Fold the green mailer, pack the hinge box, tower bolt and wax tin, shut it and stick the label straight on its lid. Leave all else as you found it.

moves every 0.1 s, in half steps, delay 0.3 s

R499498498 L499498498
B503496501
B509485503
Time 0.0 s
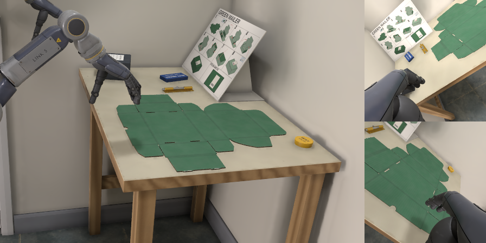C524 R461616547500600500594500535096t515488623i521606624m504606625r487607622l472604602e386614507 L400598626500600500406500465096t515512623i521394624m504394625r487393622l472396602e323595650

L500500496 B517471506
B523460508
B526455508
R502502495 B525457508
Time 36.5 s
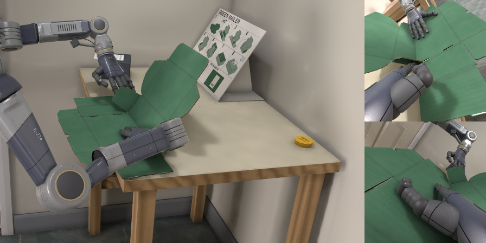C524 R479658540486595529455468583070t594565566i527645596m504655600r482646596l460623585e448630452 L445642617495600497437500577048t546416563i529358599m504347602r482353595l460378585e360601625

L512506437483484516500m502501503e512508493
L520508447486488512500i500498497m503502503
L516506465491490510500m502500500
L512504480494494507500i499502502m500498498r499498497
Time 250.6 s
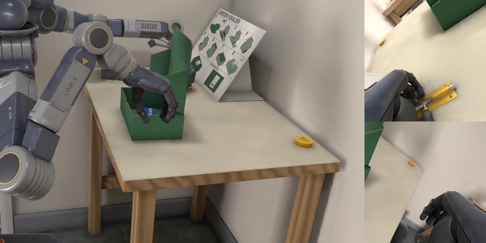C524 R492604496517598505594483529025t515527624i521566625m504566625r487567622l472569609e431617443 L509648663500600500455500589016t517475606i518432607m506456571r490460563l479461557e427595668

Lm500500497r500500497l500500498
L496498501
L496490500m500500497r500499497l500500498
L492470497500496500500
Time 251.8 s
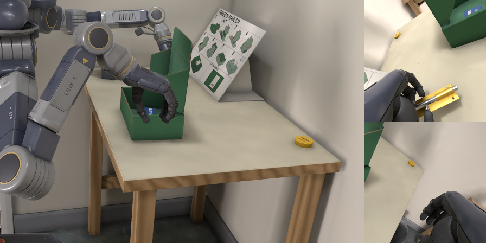C524 R491604496517598505594483529025t515527624i521566625m504566625r487567622l472569609e431617443 L494634655500600501425499567016t518475607i518433608m506455563r490459556l478459551e401594677

L418464446498440501500
L418462446498442501500e435460494
L418464446498442501500
L424466444498444501500
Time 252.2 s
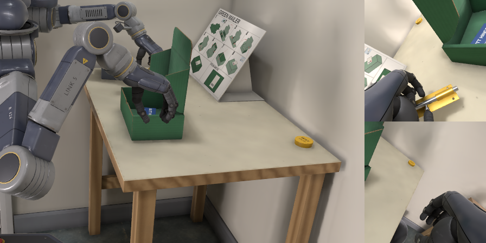C524 R491604496517598505594483529025t515527624i521566625m504566625r487567622l472569609e431617443 L474625643500600501402500521016t518475607i518433608m506455563r490457556l478458551e379589677

L432468439498448501500
L457478425498462501500
L486488406499478503500e634442524
L510496395499490503500e686438512
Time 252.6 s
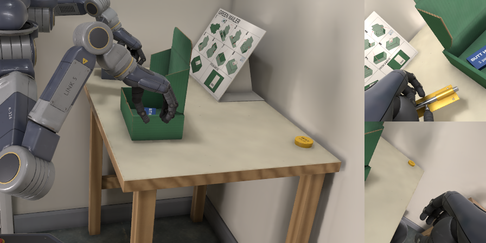C524 R491604496517598505594483529025t515527624i521566625m504566625r487567622l472569609e431617443 L459618630501600500402501481016t518475607i518433608m506455563r490457556l478458551e372581676

L518500389e706446482
L520500389e705454448
L518498389e690462420
L525500400500502500500e653476413
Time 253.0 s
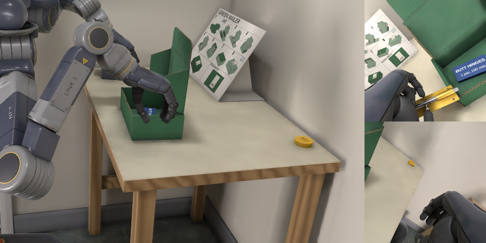C524 R492604496516599505594483529025t515527624i521566625m504566625r487567622l472569609e432617443 L461617607500600500403500475016t518475607i518433608m506455563r490457556l478458551e408569678

L538502418500506500500e603490429
L556506452498512501500e544506465
L577510493498518501500e493518509
L576510517498520501500e472522526
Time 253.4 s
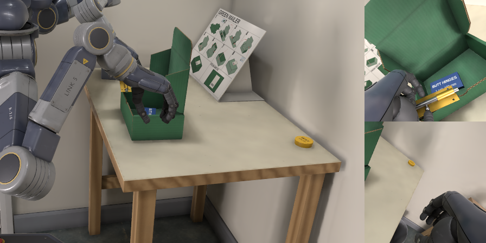C524 R492604495517598505594483529025t515527624i521566625m504566625r487567622l472569609e431617443 L467618588500600501403500476016t518475607i518433608m506455563r490457556l478458551e442563660

L558508520499516498500e476516520
L536504514e486508512
L513500506499504498500
L501498502
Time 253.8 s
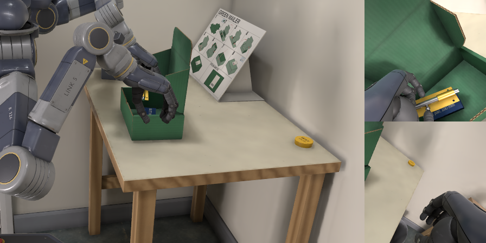C524 R492604496517598505594483529025t515527624i521566625m504566625r487567622l472569609e431618443 L482620588499600500401499489016t518475607i518433608m506455563r490457556l478458551e440566662

L498498501
hold
L498506501500498500500
L499518503
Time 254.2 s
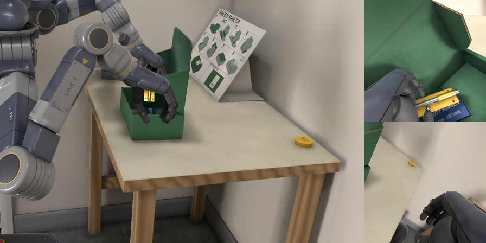C524 R492604495517598505594483529025t515527624i521566625m504566625r487567622l472569609e431617443 L484620589500600500400500490016t518475607i518433608m506455563r490457556l478458551e439566663

L498534505499496498500
L497550508499492498500
L497556508500494500500e504528499
L498552505500496500500e504524499
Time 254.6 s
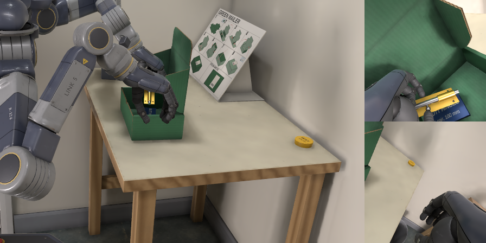C524 R492604495517598505594483529025t515527624i521566625m504566625r487567622l472569609e431618443 L484626590500600500401500488016t518475607i518433608m506455563r490457556l478458551e439569663

L499542503e504520499
L498534501
L497530499
L497524499
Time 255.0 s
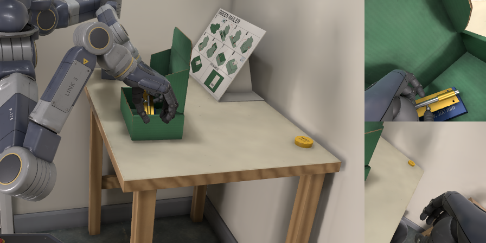C524 R492604496517598505594483529025t515527624i521566625m504566625r487567622l472569609e432617443 L484637591500600500401500485016t518475607i518433608m506455563r490457556l478458551e440575663

L498518501
L498512501
L498506501
hold
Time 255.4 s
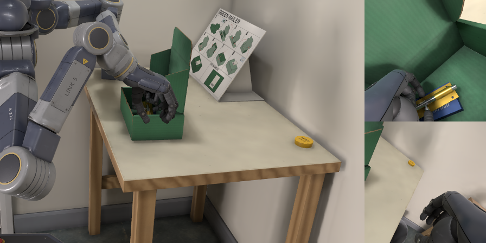C524 R492604496517598505594483529025t515527624i521566625m504566625r487567622l472569609e432618443 L484643591500600500401500485016t518475607i518433608m506455563r490457556l478458551e440578663

hold
Lt499493497i501508497
Lt499498499i500503499
Lt500501500i500499500
Lt500503500i500498500
Lt500504500i500496500
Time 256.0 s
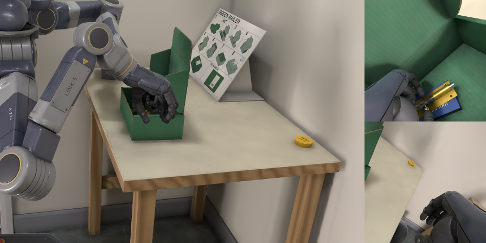C524 R492604496517598505594483529025t515527624i521566625m504566625r487567622l472569609e432618443 L484643591500600500401500485016t517475607i517433608m506455563r490457556l478458551e440579663

Lt499507500i499492500m500501503r500501502l500501501
Li499492500m500501507r500503503l501502505
Li499493499m500502508r500501505l500501504
Li499495499m500501507r500501503l501502504
Li499499500m500500505r500499505l500501505
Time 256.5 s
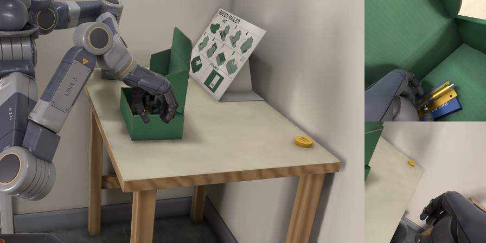C524 R492604496517598505594483529025t515527624i521566625m504566625r487567622l472569609e432618443 L484643591500600500401500485024t517481607i517427608m506456564r490458557l478459551e440579663

Li500501500r500501505
Lm500499502r500501505
L498496501
L498494501m500500501l501500501
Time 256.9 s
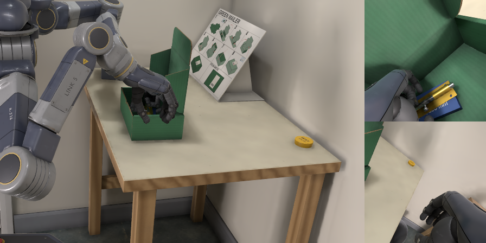C524 R492604496517598505594483529025t515527624i521566625m504566625r487567622l472569609e432618443 L484643591500600500401500485028t516483607i516422607m506457573r490459562l478461557e440579663

L498486501
L495464498
Re498500501 L490440497e500464500
L483422496e498450501
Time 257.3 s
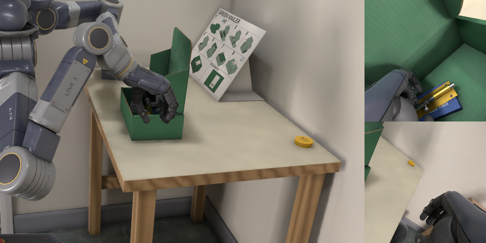C524 R492604496517598505594483529025t515527624i521566625m504566625r487567622l472569609e432618443 L484642591500600500401500485028t516483607i516423607m506456574r490460566l479461560e440578663

L471416492500498500500e499452498
L450428483500494500500e511458485
L432446480501490502500
L427464495501486502500
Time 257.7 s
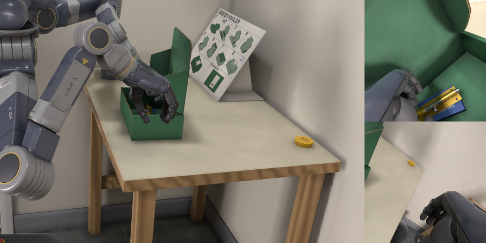C524 R492604496516599505594483529025t515527624i521566625m504566625r487567622l472569609e431617443 L482628590501600500401501485028t516483607i516423607m506457574r490460566l479461560e440569663

L430482519500488500500
L446492560500492500500
L464496594e369516587
L473498610e320528589
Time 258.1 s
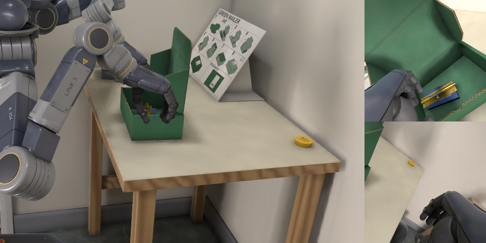C524 R492604495517598505594483529025t515527624i521566625m504566625r487567622l472569609e431617443 L468618588500600500403500477028t516483607i516423607m506457574r490460566l479461560e441564661

L474500614e293540565
L475498611e289548533
L479498603e311546500
L483498582
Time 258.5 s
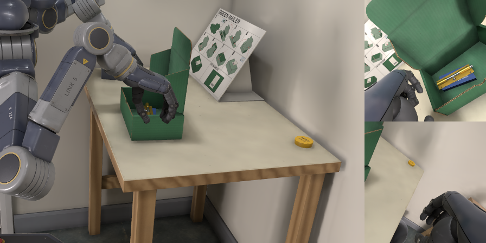C524 R491604496517598505594483529025t515527624i521566625m504566625r487567622l472569609e431618443 L459617612500600500403500475028t516483607i516423607m506457574r490460566l479461560e405570678

L487498555
L494500528
hold
hold
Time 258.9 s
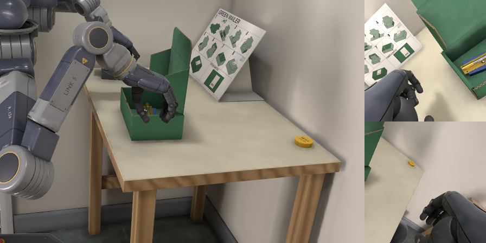C524 R491604496517598505594483529025t515527624i521566625m504566625r487567622l472569609e431617443 L456617629500600500403500475028t516483607i516423607m506457574r490460566l479461560e373578677

hold
hold
hold
Lt500500501i500499503m500500501
Lt501504508i500493511m499499512r500501505l500500501
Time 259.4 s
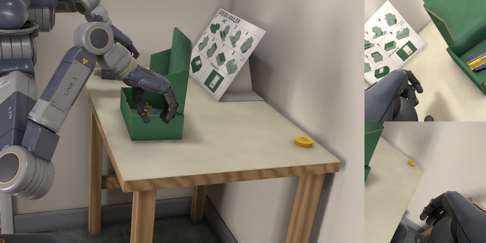C524 R492604496517598505594483529025t515527624i521566625m504566625r487567622l472569609e431617443 L456617631500600500403500475028t516483607i516423607m506457574r490460566l479461560e372579676

Lt501514515i501482516m498489532r499498527l501502514
Lt498523515i502477514m498461547r497473550l499490538
Lt498524509i504483507m498441538r496441549l495459547
Lt499515502i504493501m499448519r498441529l492433527
Lt500506500i503496499m500475503r500457506l491444506
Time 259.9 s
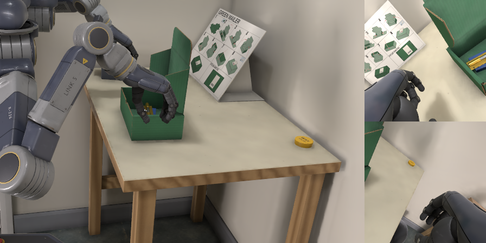C524 R492604496517598505594483529025t515527624i521566625m504566625r487567622l472569609e431617443 L456617631500600500403500475067t516500623i517401625m504436616r488450606l479461586e372579676

Lt500503499m500490499r501484499l498470493
Lr500492499l500492496
Ll501497498
hold
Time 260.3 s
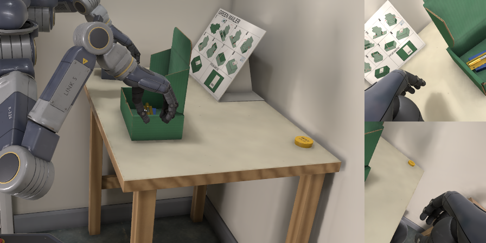C524 R492604496517598505594483529025t515527624i521566625m504566625r487567622l472569609e431617443 L456617631500600500403500475096t515511623i521397625m504398626r487397622l470398604e372579676

Lr500499500
hold
hold
hold
hold
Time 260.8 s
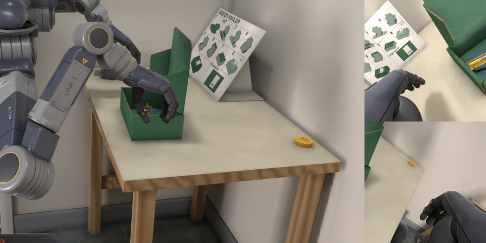C524 R492604496517598505594483529025t515527624i521566625m504566625r487567622l472569609e431617443 L456617631500600500403500475096t515512623i521396625m504394625r487393622l472398603e372579676

hold
hold
Ll500498499
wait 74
R515504511497496499500t500491500i500509500m500509500r500509500l500509500 L508500503499510498500
R536510525495490498500t500483500i500518500m500518500r500515500l500516500 L521500509499524496500
R561518540490482496500t500478500i500523500m500517500r500522500l500519500 L539502517498538494500
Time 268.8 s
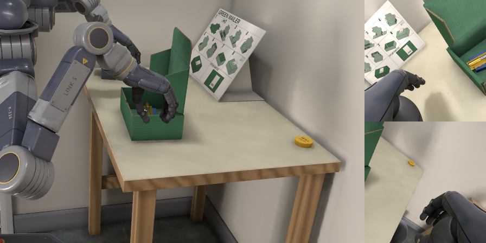C524 R492604496517598505594483529025t515527624i521566625m504566625r487567622l472569609e431617443 L456617631500600500403500476096t515512623i521396625m504394625r487393622l472396602e372579676

R584522553487476494500i500516500m500516500r500517500l501513499 L552502522499550492500
R593526560484474493500e563480522 L557502525498558490500
R593526560484474493500l500503499e562478525 L557502525498560490500
R593526560484474491500e560478532 L557502525498560490500
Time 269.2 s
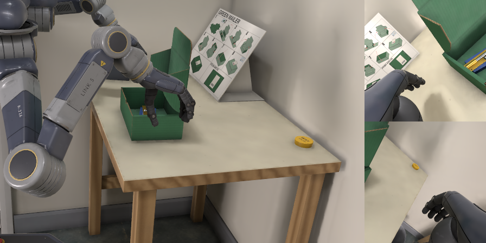C524 R505608504518598500589483542065t515507624i521588625m504585626r487587622l472589609e440616447 L464617634504600498400504502096t515512623i521396625m504394625r487393622l472396602e371585675

R594526562486474491500e560476536 L555502523500558489500
R594526562486472493500 L546502518500548489500
R595526559486472493500 L534500514499536492500
R595526559486474491500 L518500508500520496500
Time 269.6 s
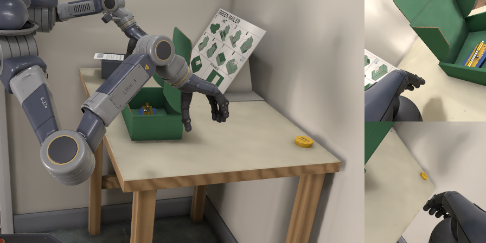C524 R526614517523597493578486561072t515503624i521590625m504590626r487591622l472592608e454610453 L478618639509599494411511545096t515512623i521396625m504394625r487393622l472396602e380592676

R593526560486474491500 L505498502
R593526560486472493500 L498498501502502499500
R592526558486474493500e552460576
R591524556486474491500e547460585 L497500499500500500500
